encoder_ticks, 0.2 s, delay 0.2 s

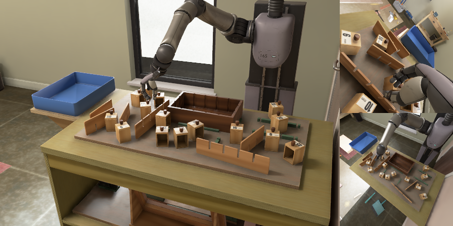R joints 132 32 9 75 -64 -67 110, 534 -395 140, 1 15 -99, -11 -98 -15, 17, tips 13 24 105, 20 54 105, 5 55 106, -9 34 56. Torso joints 765. Base. Camera 1661 190 721, -81 -36 -46, -39 92 -3
3552,2416,2151,2902,1320,1290,3297,17,13,24,105,20,54,105,5,55,106,-9,34,56,765,0,0,2048

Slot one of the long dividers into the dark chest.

3530,2415,2147,2903,1319,1313,3309,18,13,24,104,20,54,105,5,55,105,-9,34,56,765,0,0,2048
